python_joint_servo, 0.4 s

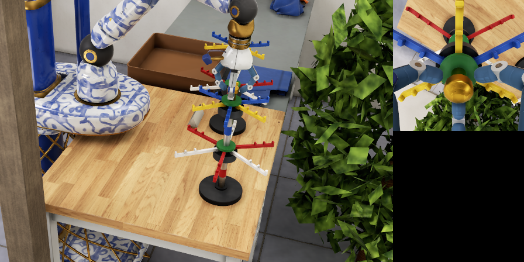R joints -1 34 -36 64 18 88 -126, 556 -173 363, -1 -1 -100, -10 100 -1, 43, tips 0 -29 132, 25 15 133, -26 15 133. Torso joints 587. Base. Camera 773 -1548 1132, -19 82 -55, 96 27 7
arm.servo_j([-0.023, 0.587, -0.626, 1.113, 0.318, 1.537, -2.199])
arm.gripper.move(0.043)
arm.move_thumb(0.000, -0.029, 0.132)
arm.move_index(0.025, 0.015, 0.133)
arm.move_middle(-0.026, 0.015, 0.133)
torso.move(0.587)
base.move(0.000, 0.000, 0.000)

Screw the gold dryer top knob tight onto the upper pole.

arm.servo_j([-0.012, 0.579, -0.598, 1.116, 0.301, 1.531, -2.379])
arm.move_middle(-0.027, 0.016, 0.132)
